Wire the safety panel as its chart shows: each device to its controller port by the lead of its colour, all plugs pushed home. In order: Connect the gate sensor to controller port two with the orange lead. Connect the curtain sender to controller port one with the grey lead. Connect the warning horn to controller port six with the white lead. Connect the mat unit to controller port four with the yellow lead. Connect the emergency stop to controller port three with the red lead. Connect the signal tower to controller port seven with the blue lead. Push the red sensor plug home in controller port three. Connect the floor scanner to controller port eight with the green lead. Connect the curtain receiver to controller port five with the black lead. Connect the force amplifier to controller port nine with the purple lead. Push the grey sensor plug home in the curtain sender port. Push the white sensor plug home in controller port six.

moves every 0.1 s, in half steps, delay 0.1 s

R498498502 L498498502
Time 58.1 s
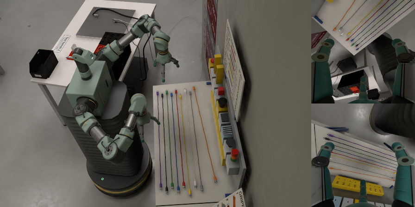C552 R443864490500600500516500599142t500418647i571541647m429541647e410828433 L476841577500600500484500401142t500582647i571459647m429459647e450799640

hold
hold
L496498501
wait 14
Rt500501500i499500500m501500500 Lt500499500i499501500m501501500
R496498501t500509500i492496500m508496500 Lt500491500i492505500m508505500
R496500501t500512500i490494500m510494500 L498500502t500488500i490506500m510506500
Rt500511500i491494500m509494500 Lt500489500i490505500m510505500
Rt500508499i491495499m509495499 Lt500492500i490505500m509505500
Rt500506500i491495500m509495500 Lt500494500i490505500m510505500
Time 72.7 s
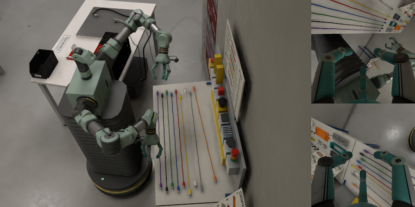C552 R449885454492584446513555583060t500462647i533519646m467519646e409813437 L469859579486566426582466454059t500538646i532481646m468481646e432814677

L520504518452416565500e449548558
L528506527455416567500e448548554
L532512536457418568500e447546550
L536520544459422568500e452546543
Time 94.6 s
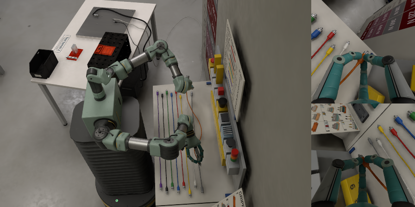C552 R514900457530568433472573562008t500491643i513505645m487505645e476828436 L510904602524568569523427564008t500509643i512495644m487495644e468830617

R473440563500456502500 L477474432498546500500
R473442563500456502500 L477476432498546500500
R475442564502456502500e496482500 L479474432498546500500t500499499
R475444562502456502500 L479474432498548502500m516502492
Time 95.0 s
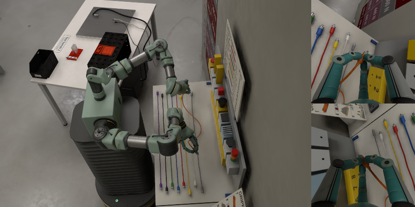C552 R510890469546569444455573552008t500491643i513505645m487505645e476821437 L507900589542569559541427555008t500509643i512495644m487495644e468829616

R475442560502456502500 L479472432498546502500
R475442560502454500500 L479472432498546502500
R475442562502454500500m516498492 L479474432498546500500t500499500i484503492
R475442562502456500500 L479474432498548500500m516503492
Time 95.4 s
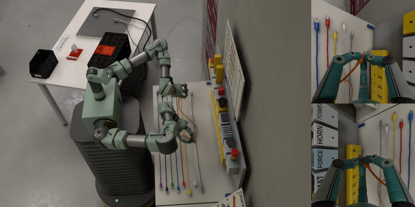C552 R507880480559570460442571539008t500491643i513505645m487505645e474818437 L504896577556570544556429542009t500509642i512495644m487494644e468828616

R479444564502456502500i483498492 L481478434498548500500
R491452572500458500500e508516510 L495486446500544500500e498538514
R506462582500462498500t500501499e518536522 L509502458500540498500
R528476599500466496500i483497491e527552545 L532520479500534496500
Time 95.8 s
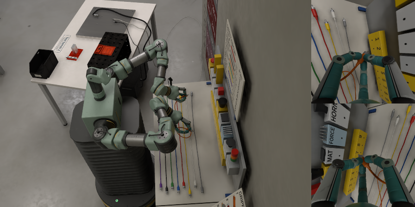C552 R504871493567570478433571522008t500491643i513505645m487505645e475818439 L502892565566570526566429525009t500509643i512495644m487494644e468833617

R548486609500470494500m517497491 L548534493500530492500
R558492617500472492500t500501500 L560542503500526492500
R562496617500474492500 L562546503500526490500
R560496617500476492500e522586580 L564548503500526490500
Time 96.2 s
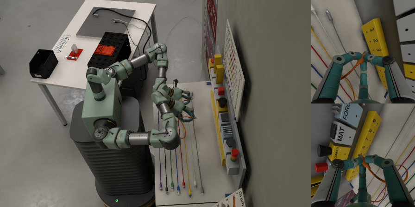C552 R513869513573568490432573509009t500490643i513505645m487505645e480828451 L511899563572568513567426513009t500509643i512495644m487494644e464847624

R560500613500476492500e516590582 L564548501502524490500
R560510609500480492500 L562552501502520492500
R560522599500484494500 L560556501500514494500
R560538581 L560560501
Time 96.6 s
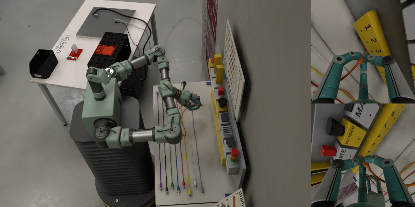C552 R524870533575566500434575500009t500491643i513505645m487505645e482842466 L523908563577564504564423503009t500509643i512495644m487494644e461855627

R559548559502496496500 L560560501500504498500t500499500i483502492
R551548533 L550552499t499500500
R538538513 L538538499
R520522502 L520520496
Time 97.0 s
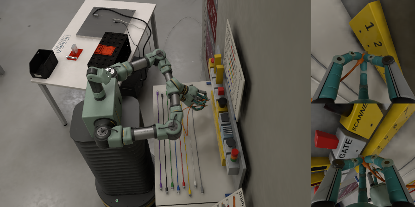C552 R535878544576565502435576499009t500491643i513505645m487505645e482850474 L534919564577563502563423501009t500509643i512495644m487494644e463860624

hold
hold
R496496498500500498500
L498498500i483503491
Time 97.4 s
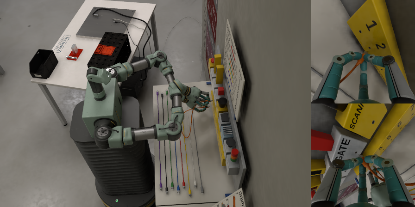C552 R537880544577564502436577499009t500491643i513505645m487505645e481851474 L535920564578563502563422501009t500510643i512495644m487494644e463860624

Rt500501500
Rt500501500
Rt501500500 Lm517503492
R498496498i481497490m518497491 Lm517503491
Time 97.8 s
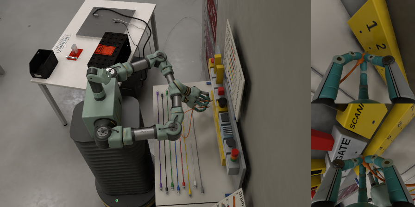C552 R537880544577564502436577499009t500491643i513505645m487505645e481851474 L536921564578563502563422501009t500510643i512495644m487494644e463860624

R504494498500500504500t500504498i478495487m522495488 L504496498500500502500t500496498i479505488m521505488
R514492500500500508500m522495487 L514494498500498508500
R518492500 L522494498500498510500i478505487
R516496500i477495487 L520494498
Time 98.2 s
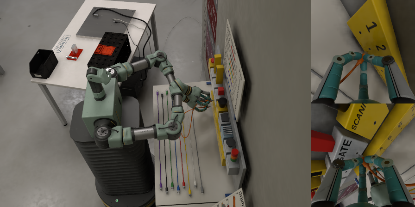C552 R539880545575566502434575498008t500491643i512505645m487505645e481850475 L538920564575566502566425502008t500509642i512495644m487494644e464859622

R512498498 L514496498
R510498498 L510496498m522505488
R512496496 L510496500
R514498496i478495487 L512498500t500498499
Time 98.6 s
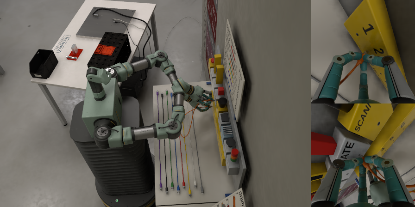C552 R541880545574567502433574498008t500492643i512506645m487506645e481850476 L540920564574567502567426502008t500508642i512495644m487494644e465858621

R514498494m522495488 L512500500
R514500494 L512500500m521505488
Rt500502499 L512498500i479504488
R512502494t500501499i482493489m518493489 L510498500i482507489m517507490
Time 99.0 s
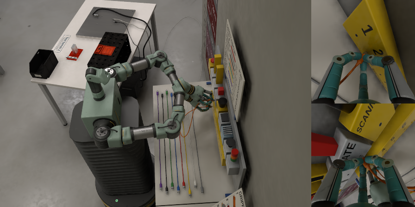C552 R542879545574567502433574498008t500493642i512507644m488507645e481850476 L541921564574567502567426502008t500508642i512494644m487494644e465858621

R508502494i491497496m509498496 L508498500t500499500i491502496m509502496
R506500494t500499500i500500501m500499500 L504498500t500501500i500501500m500500501
R504500494t500498500i501501500m499500500 Lt500502500i501499500m499499500
Rt500496501i502501500m498501500 Lt500504501i502499500m498499500
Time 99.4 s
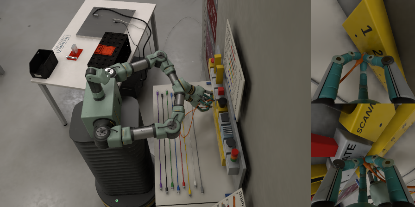C552 R543880545574567502433574499010t500492642i514507645m486507645e481850476 L542921564574567502567426502010t500508642i514494645m485493645e465858621

R490500498500500494500 L490500498500500492500t500503500
R478500498500500484500i501501500 L478500498500500484500
R470504499500500478500m500501500 L470504495500500476500
R468504499500500474500 L472504495500500474500m501501500
